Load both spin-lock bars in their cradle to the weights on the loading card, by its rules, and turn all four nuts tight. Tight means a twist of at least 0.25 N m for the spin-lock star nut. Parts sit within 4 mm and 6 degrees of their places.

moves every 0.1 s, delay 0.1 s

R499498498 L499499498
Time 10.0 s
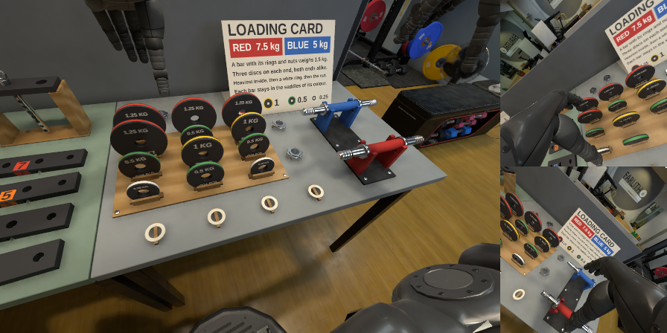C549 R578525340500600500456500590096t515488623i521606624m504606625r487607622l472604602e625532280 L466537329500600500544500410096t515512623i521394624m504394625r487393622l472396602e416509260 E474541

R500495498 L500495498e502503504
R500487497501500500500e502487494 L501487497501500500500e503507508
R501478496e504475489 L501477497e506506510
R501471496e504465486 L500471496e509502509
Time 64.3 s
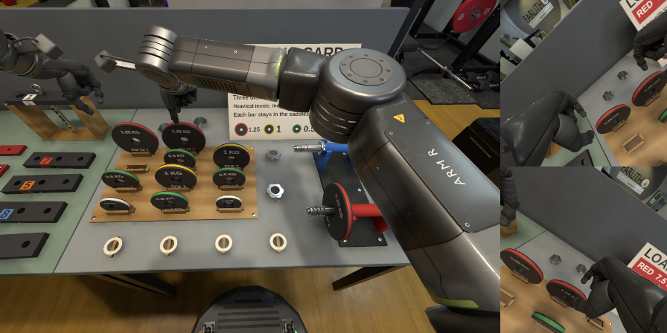C552 R449586363486599499494500600017t515524624i515569625m506543574r490540566l478539559e533539308 L398576360501600500495500400017t515476624i515431625m507457574r490460566l479461559e372543263 E498547

R497500502 L474503510501492501500
L486501505501495501500
hold
hold
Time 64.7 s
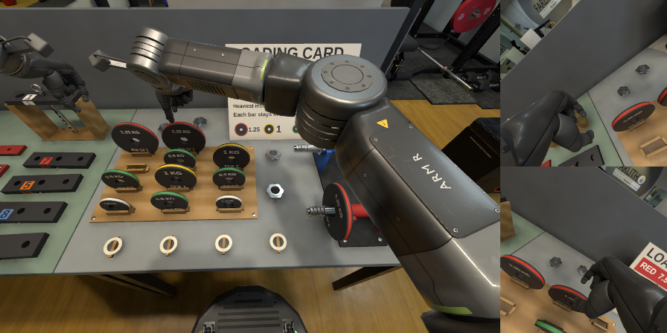C552 R448587364485599499496500600017t515524624i515569625m506543574r490540566l478539559e530540308 L390578363500600501503501400017t515476624i515431625m507457574r490460566l479461559e372544263 E498547

L501499499
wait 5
R503499499 L503498499
L504497498
R503499499
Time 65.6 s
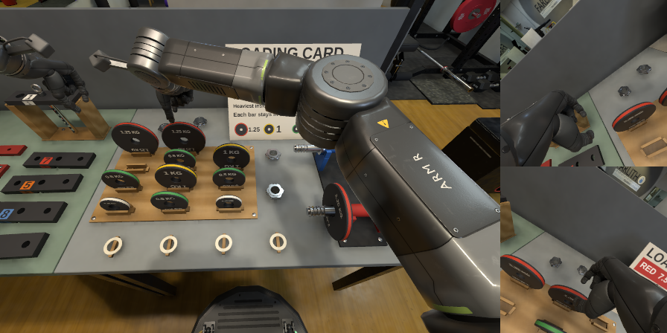C552 R448587364485599499496500600017t515524624i515569625m506543574r490540566l478539559e531540308 L391577363500600501503501400017t515476624i515431625m507457574r490460566l479461559e372544263 E498547

hold
hold
hold
R502503498
R502509498500501500500t500502500i500498500
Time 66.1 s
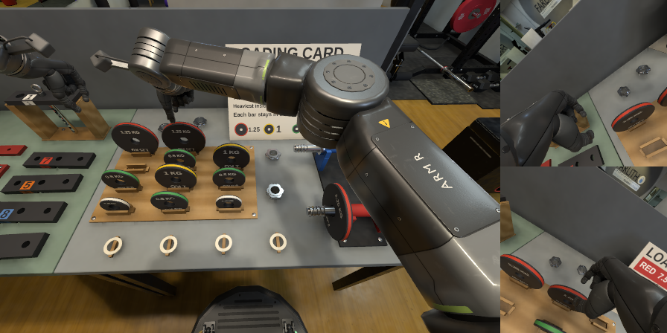C552 R448588364485599499496500600017t515524624i515569625m506543574r490540566l478539559e531540308 L391577363500600501503501400017t515476624i515431625m507457574r490460566l479461559e372544263 E498547

R503519499t500504500i500496500
R503525499i500496500e499521502
R504527499t500503500i500495500
R504524499t500503500i500495500
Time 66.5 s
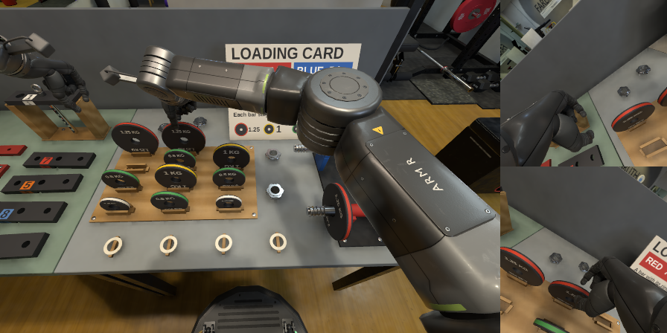C552 R449596363485599499497500600011t515528624i515565625m506543574r490540566l478539559e532547309 L391577363500600501503501400017t515476624i515431625m507457574r490460566l479461559e372544263 E498547

R502515499i500495500
R501509498t500503500i501495500
Rt500503500i501495500
Ri500499500
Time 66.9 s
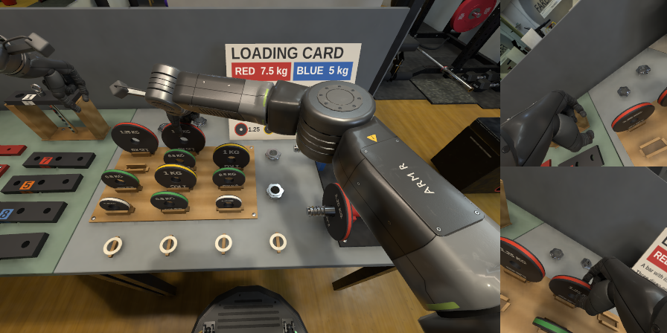C552 R449601364485599500497500600005t515532624i516560626m506543573r490540566l478539559e532549309 L391577363500600501503501400017t515476624i515431625m507457574r490460566l479461559e372544263 E498547

Rt500503501i500500499
Rt500503500
Rt500504500
Rt500502500i500499500
Rt501512496i502488496m500500499r500500499l501500499
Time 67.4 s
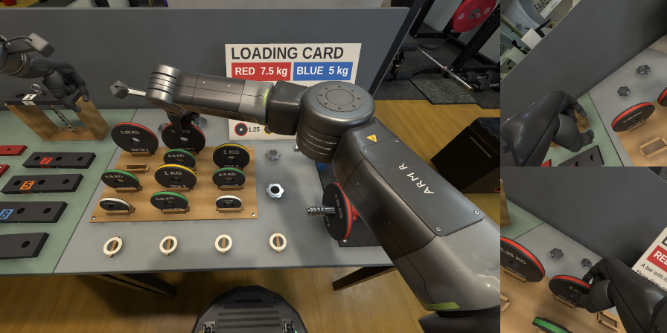C552 R449601364485599500497500600002t515535625i516560625m506544573r490540566l479539559e532549309 L391577363500600501503501400017t515476624i515431625m507457574r490460566l479461559e372544263 E498547

Rt502523491i504477491m500500497r500500497l501500497
Rt503530486i505471486
R501497498t503528487m500500497r500500497
R502490498m500500497r500500497l500500498
R506479498500498500500i504471486m500500497l501500498 L506500499
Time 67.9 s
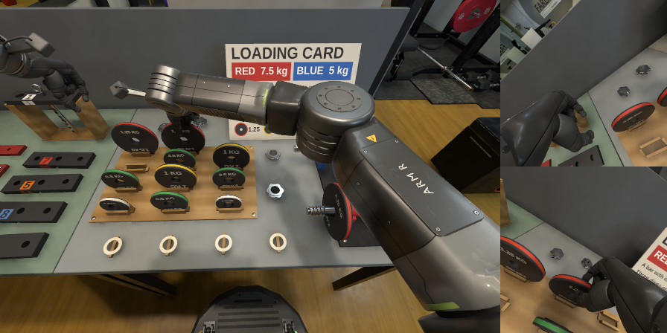C552 R449601363485599499497500600000t516537624i517559625m506544570r490540562l479539556e532549309 L391577363500600501503501400017t515476624i515431625m507457574r490460566l479461559e372544263 E498547

R511463497501496500500m500500497r500500497l501501498 L513504499e501498502
R520450494501493500500m500500497r500501497l500501498 L527510498e503498506
R529443490500490501500 L541516498
R539448488500488501500i505472486m500500497r500501498l500500498 L547525498t500496500i500505500
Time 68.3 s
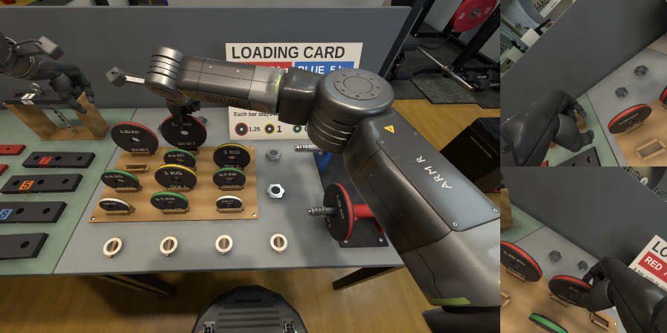C552 R455589361486599499490500600000t515536624i516559625m506544566r490540559l479540554e543541310 L398581362500600500503500400017t515476624i515431625m507457574r490460566l479461559e374544264 E498547

R545456488500488500500e551483503 L541531499499500500500
R550465486500488500500m500501498r500501498l500501498e555486500 L528535499i500505500
R551469485500488500500e558490496 L514535499t499497500i500505500
R554472483500487500500e558494493 L504530498t499497500i500505500
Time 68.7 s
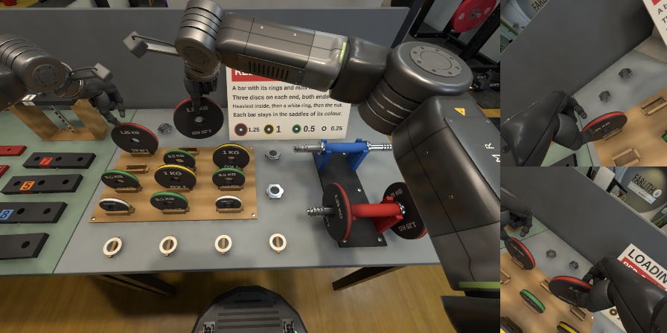C552 R474573356486599497472499596001t514536624i516559625m507545563r490541557l478541551e564536311 L411595363500600499503499400010t515471624i515437626m507457574r490460566l479461559e375547268 E498547

R555475482499487500500t505529487r499502499e557497489 L501520498i500505500
R556477483499488500500e557499485 L501509499t500497500i500505500
R557479483499488500500e554501482 L501502499t500497501i500501500
R557482483500488500500e553505479 Lt500496500
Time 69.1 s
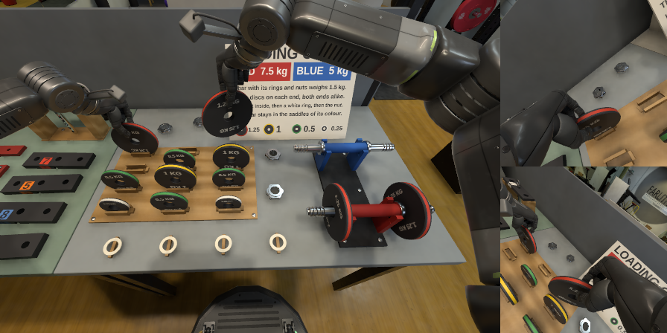C552 R492566350487599494459500591001t514536624i516559625m507545563r490543556l478541551e586536306 L411601363500600500503500400005t515468624i516441626m507457574r490460566l479461559e375549268 E498547

R557483483500487500500e550504476 Lt500495500
R557485482499487500500e548506473 Lt500498500i500502500
R556486483499488500500e543507472 Lt501489497i502514496r500500499l500500499
R556487482499488500500e542509469 Lt503478491i505525489m500500497r500500497l500500497
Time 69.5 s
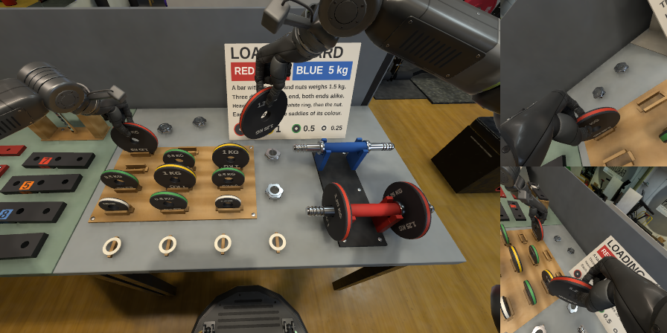C552 R517561343488599492442500582001t514536624i516559625m507545563r490543556l478541551e606538295 L411601363500600500503500400002t515466625i515440626m507456573r490460566l479461559e374549268 E498547

R557489482500488500500e539509467 Lt504470486i507532484
R558489482500487500500e537510465 Li506530484m500500497r500500497l501499497
R557490481500488500500t506529486e532508465 Li506529485m500500497r500500497l501499498
R556492481499488500500e528507465 L501495498m500500497r500500497l501499498
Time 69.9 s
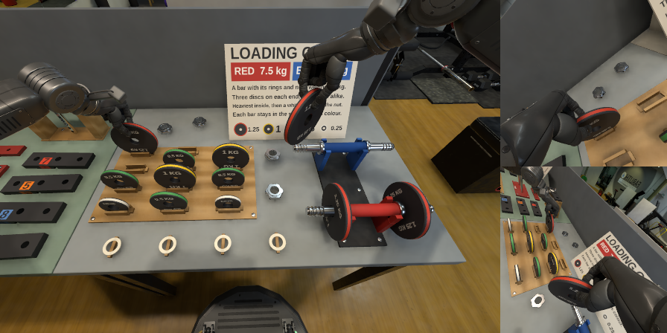C552 R537559337489599491431499572001t514536624i516559625m507545563r490543556l478541551e620542281 L411601363500600500503500400000t515465624i516442625m507456570r490460563l479460556e374549268 E498547

R556493481499488500500 L501489498m500500497r500500497l500500498
R556495481499487500500 L503476498501503500500
R556497480500487500500 L507459496501507500500m500500497r500499497l500500498
R557497480500488500500 L514446492501511500500
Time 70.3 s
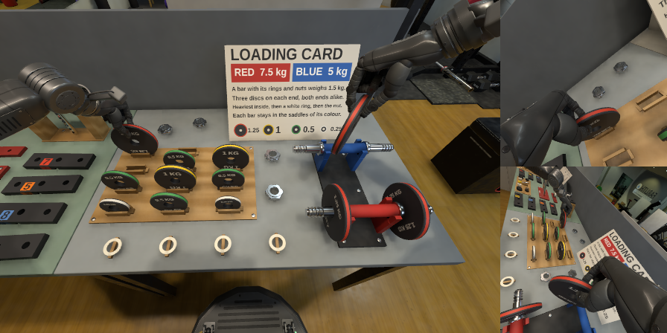C552 R559559330491599488420500559001t515536624i516559625m507545563r490543556l478541551e630546267 L412598362500600499501499400001t516465624i516442625m507456567r491460559l479460554e374548267 E498547

R557498479500488500500 L523441485501514500500
R556500479500488500500 L532448480501517500500m500499498r499499498l500499499
R556503479500487499500 L540456476500518500500e502487502
R555505479499488499500 L545470472499518500500e504488505
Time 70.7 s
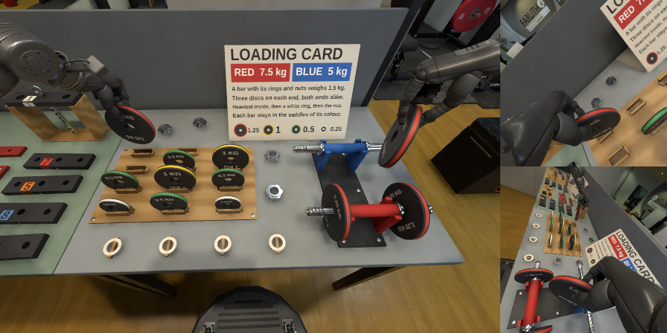C552 R584561322493599488410499544001t515536624i516559625m507545563r490543556l478541551e634548255 L423577356500600500478500403001t515465624i516442625m507455564r490459557l478459552e374543267 E498547

R554508479499488499500 L548477470500518500500m500500499r500498499l500499499e504490505
R551511478500488500500 L550482469500518499500e505493507
R549516477500487500500 L551486469500518499500e507494510
R544521477499487500500 L551490469500518499500e509495513
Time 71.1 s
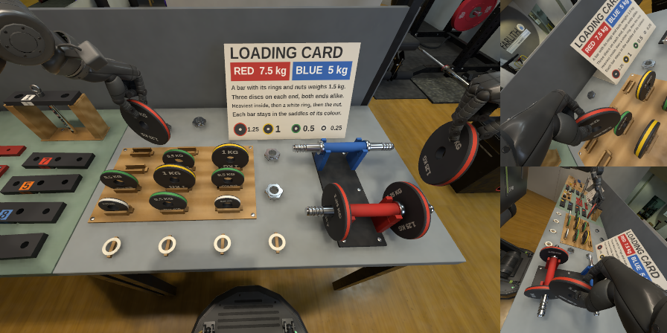C552 R603565314495599486405499530001t516536624i516559625m507545563r490543556l478541551e637548246 L440571345500600500457500410001t515465624i516442625m507455563r490457556l478458551e375539269 E498547

R538527478499487499500 L551493469500518500500e511494515
R527536479500487499500 L551498469499518500500e513496518
R514541481500487499500 L550499470499518499500e515494519
R501543484500488499500 L551502469500518499500e517496521
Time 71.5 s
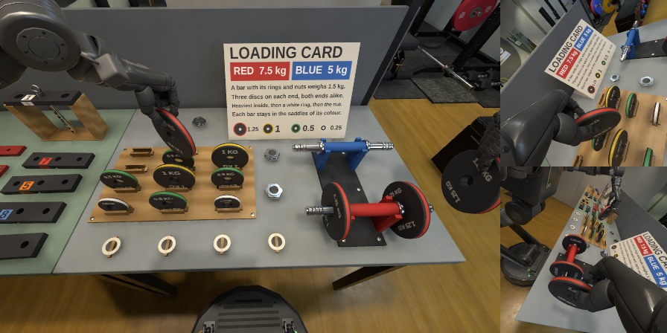C552 R617579306498599486401500513001t516536624i516559625m507545563r490543556l478541551e637549239 L461571334499600500436499423001t515465624i516442625m507455563r490457556l478458551e380538276 E498547

R490541489500489499500 L550503469500518499500e520496523
R485532492500491500500 L551504470500518499500e523499526
R486521495500494500500 L550506471500517500500e528499528
R490508498 L551508471500518500500e531500529
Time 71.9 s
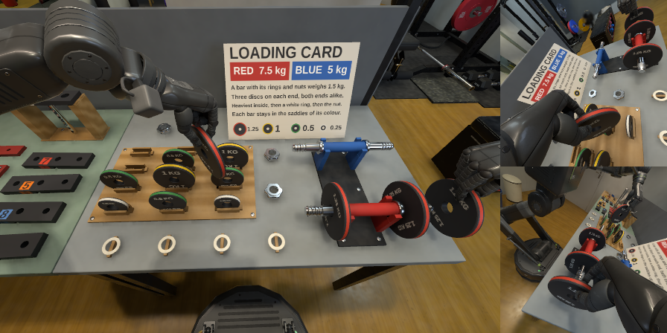C552 R613597302500599485400500498001t516536624i516559625m507545563r490543556l478541551e637550237 L484574321500600500418500443001t515465624i516442625m507455563r490457556l478458551e388537286 E498547

L551510471500518500500e535500529
L550513472500518499500e538503528
L550514473500518499500e541504527
R499494498t504528487 L549518474500518499500e543510526
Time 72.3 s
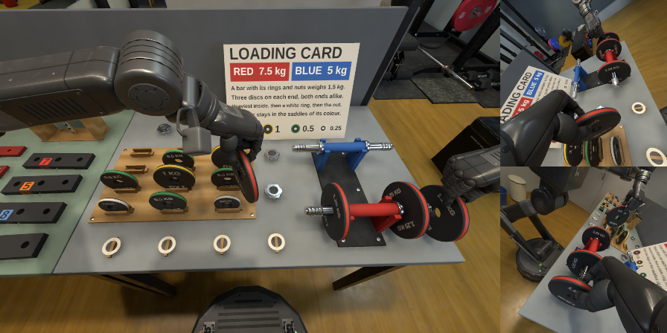C552 R612599302501599485400500498001t516536624i516559625m507545563r490543556l478541551e637550238 L504581310500600500406499466001t515465624i516442625m507455563r490457556l478458551e403539297 E498547

L547521477500517499500e545511523
L544523480500517499500e544515520
L540524483500516499500e542517516
L531522488500513500500e535517512
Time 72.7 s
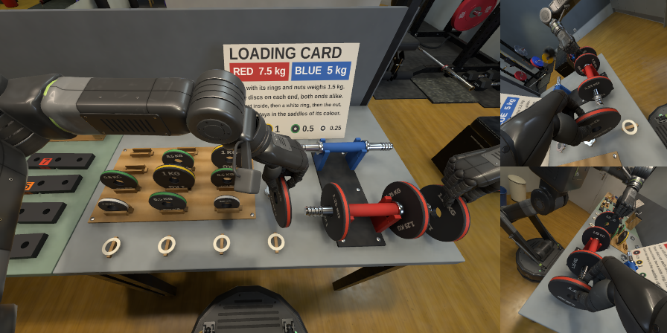C552 R612598302501599485400500498001t516536624i516559625m507545563r490543556l478541551e637550237 L521590303500600500401500486001t515465624i516442625m507455563r490457556l478458551e420545305 E498547

L520515493501509499500e524511507
L510507496e513506503
L503499498500502499500e506502501
L499495498e504499500
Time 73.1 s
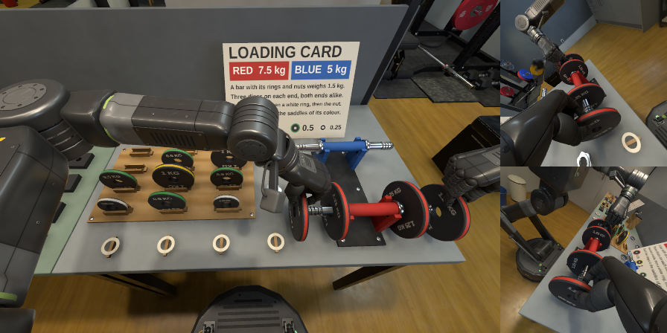C552 R612598302500599485400500498001t516536624i516559625m507545563r490543556l478541551e637549237 L529597301500600500400500497001t515465624i516442625m507455563r490457556l478458551e426549307 E498547

R498496499500499500500 L498496498500500500500e502499501
R499495499 Le502498501
hold
hold
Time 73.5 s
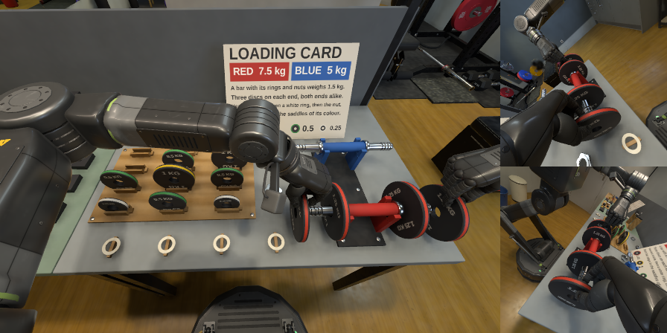C552 R612598302500599485400500497001t516536624i516559625m507545563r490543556l478541551e637550237 L529597301500600500400500497001t515465624i516442625m507455563r490457556l478458551e426549307 E498547

hold
hold
R497494499 L497495499
R496494499 L496495498
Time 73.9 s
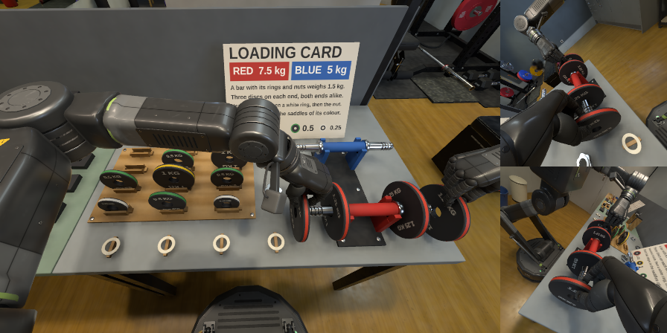C552 R612598302500599485400500497001t516536624i516559625m507545563r490543556l478541551e637550237 L529597301500600500400500497001t515465624i516442625m507455563r490457556l478458551e426549307 E498547

L496495498
hold
hold
hold
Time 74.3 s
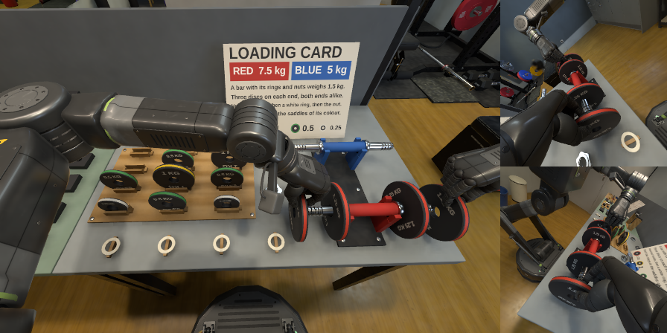C552 R611598302501599485400500497001t516536624i516559625m507545563r490543556l478541551e637550237 L528597301500600500400500497001t515465624i516442625m507455563r490457556l478458551e425549307 E498547

R498494499 L500495499
R496493500 L502495499
R495491501t503528487 L503495499
R494490501 L504494498
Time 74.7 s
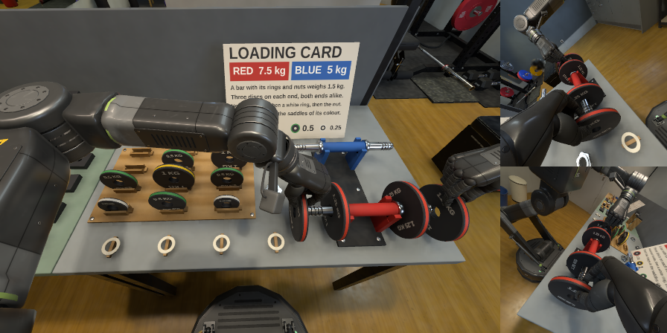C552 R611598302501599485400500497001t516536624i516559625m507545563r490543556l478541551e637550238 L529597301500600500400500497001t515465624i516442625m507455563r490457556l478458551e426549307 E498547

R494490501 L504494499
R494491501 L505494499
R494492501 L504495499
R493493500 L504495498
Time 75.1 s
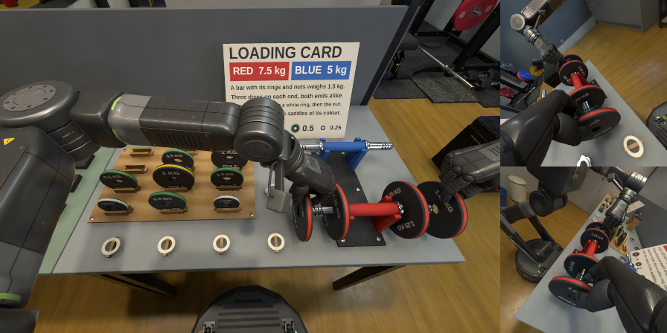C552 R609596303501599485400500497001t516536624i516559625m507545563r490543556l478541551e637550239 L531597301500600500400500497001t515465624i516442625m507455563r490457556l478458551e428549308 E498547

R493494499 L504495498
R492494498 L504495499
R493495498 L504495499
R493495498
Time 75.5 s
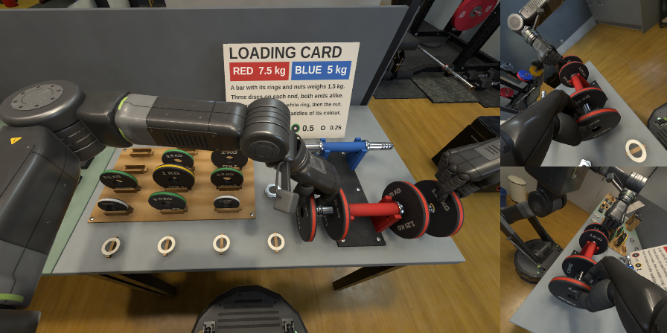C552 R607596303501599485400500497001t516536624i516559625m507545563r490543556l478541551e637550239 L533597301500600500400500497001t515465624i516442625m507455563r490457556l478458551e430549308 E498547

R494495499
R495494499
R497494499
hold
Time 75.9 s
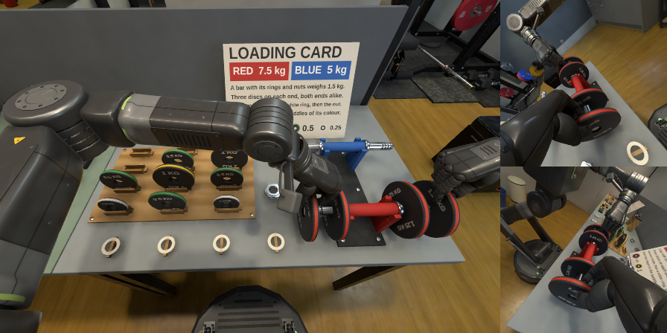C552 R605596303501599485400500497001t516536624i516559625m507545563r490543556l478541551e637550239 L533597301500600500400500497001t515465624i516442625m507455563r490457556l478458551e431549308 E498547

hold
hold
R497494499
R494494499
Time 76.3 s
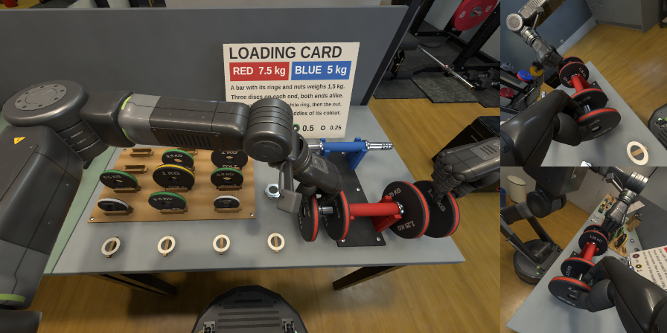C552 R605596303501599485400500497001t516536624i516559625m507545563r490543556l478541551e637550239 L533597301500600500400500497001t515465624i516442625m507455563r490457556l478458551e430549308 E498547

R491494498 L504495499
R490498498t502521491i504478490 L509499499t502477491i504523490
R491498498t500507498i501492498 L510499499t500492498i501508498
R494498498t500499500i499500500 L508498499t500501500i499499500
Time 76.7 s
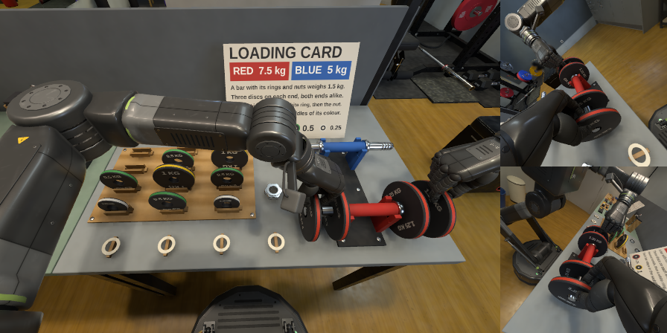C552 R602596303501599485400500497001t515535624i517559625m507545563r490543556l478541551e637550239 L537598301500600500400500497002t515466625i517442626m507455563r490457556l478458551e434549309 E498547

R496497498t500499500i499501500 Lt500501500i499499500
Rt501500500i500502500 Lt500500499i499497499
Rt501500499i500503499 Lt500500499
Rt500495499i499506500m500500502r500499501l500499501 Lt500504499i499494500m500500502r500501501l500501501
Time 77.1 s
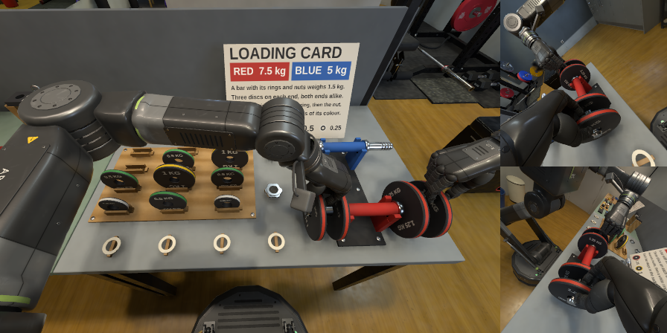C552 R602596303500599485400500497005t515532625i516561625m507545563r490543556l478541551e637550240 L538597302500600500400500497006t515469625i516441625m507455563r490457556l478458551e435549309 E498547

Rt500493499m500501504r500499502l501498503 Lt500505499i499494500r500501502
Rt500495500m500499507r500498506l501498505 Lt500504500m499501507r500502506l501502505
Ri500501500m500499504r500499504l500499503 Lt500501500m499501504r500501504l501501503
R500499500t500500501m500498505l500500502 L499499500m500502505r500503504l501501506
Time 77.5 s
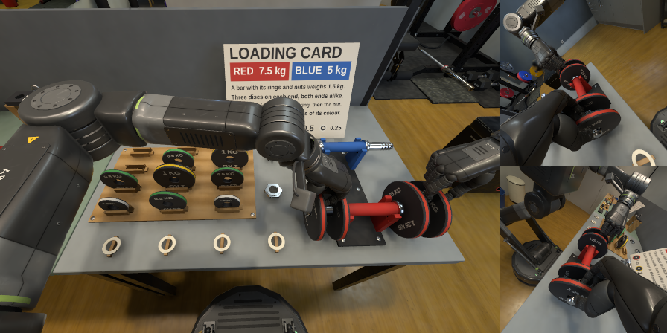C552 R602596303500599485400500497014t515527624i515566625m507544568r490541560l479539555e637550240 L538597302500600500400500497013t515473624i515434625m506456568r490459560l478460554e435549309 E498547

Rm500499504r500498503l500500502 Lm500501504r500501505
Ll500501504
Rm500500502r500499503 Lr500499503
Rm499501502r500500502l501500502 Lm500499502
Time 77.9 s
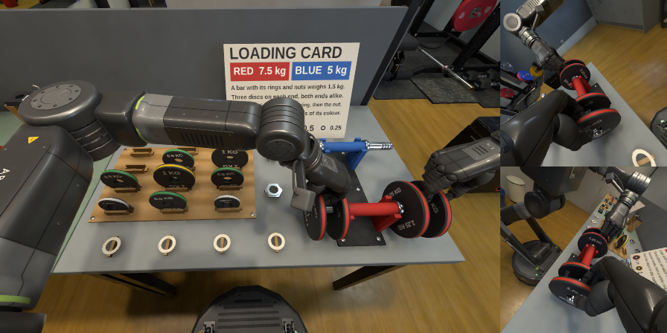C552 R602596304501599485400500497013t515527625i515566625m507543573r490539564l478539557e637550240 L538597302500600500400500497012t515473624i515434625m506458572r490460565l478461559e435549309 E498547

hold
Rr500501501
Rr500501501l500500501 Lm500499501
R499497499 L499498499e502495500
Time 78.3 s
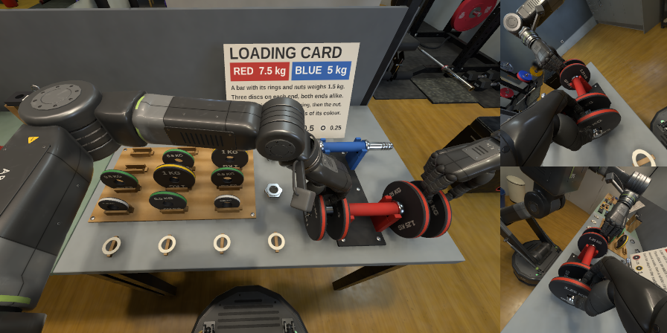C552 R602596304501599485400500497013t515527625i515566625m506544574r490540565l479539559e637550240 L538597302500600500400500497013t515473624i515434625m507457573r490460566l478461559e435549309 E498547

R499492499 L499492499
R497484500500501500500t500497500i500503500 L498484500500499500500t500504500i500496500
R492474502501503499500i500504500 L493474501500497500500
R484469505501506499500t500497500 L485468502501494500500
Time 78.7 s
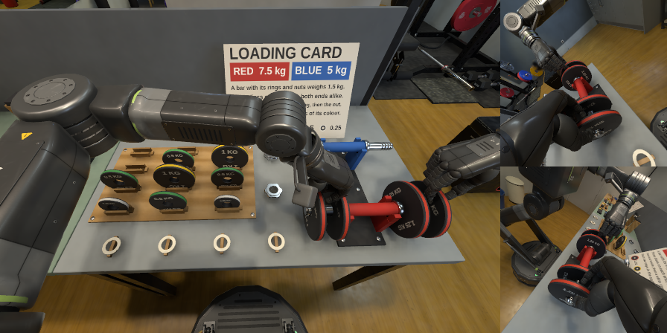C552 R601591304501599485400500499016t515525625i515569625m506544574r490540566l478539559e637550240 L537592302500600500400500496017t515475624i515431625m507456574r490460566l478461559e434545309 E498547

R472471509502511498500 L473469505501489501500
R460478513502515498500 L463474507501485501500
R452486517503518497500 L454482510501482502500e460480488
R448493519503520497500 L450488511501480502500
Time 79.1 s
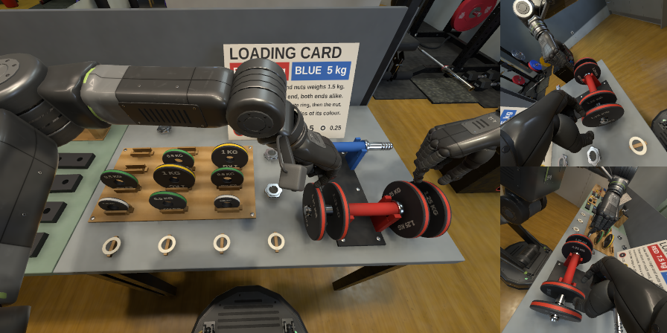C552 R585582310502599488402504520018t515524625i515570625m506544574r490540566l478539559e637550244 L522582305498600501403499474019t515477624i515430625m507456574r490460566l478461559e423538306 E498547

R446498519504521497500 L448493512501479502500
R446500519504521498500e495499524 L448495511502480502500
R447500519504520498500 L447495511502480502500
R447501519504520497500 L447495511502480502500
